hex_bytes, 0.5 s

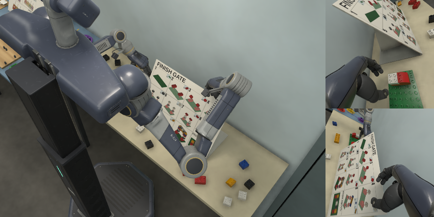R 195 1018 810, 0 100 0, -30 0 96, 42, tips 15 18 124, 24 75 125, 6 75 125, -10 40 66, -22 39 59. L -124 1237 1139, -3 100 -8, -94 0 34, 42, tips 15 -18 125, 24 -75 126, 6 -76 125, -10 -40 65, -22 -39 59. Base. Camera 1328, 0 80 60, 100 1 0

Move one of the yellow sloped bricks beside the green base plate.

8008008008008008008EA8008008008008008008008008008008008008008008006B78D67A389F8CA36E902800800800800800800800800800800800800800800800800800800
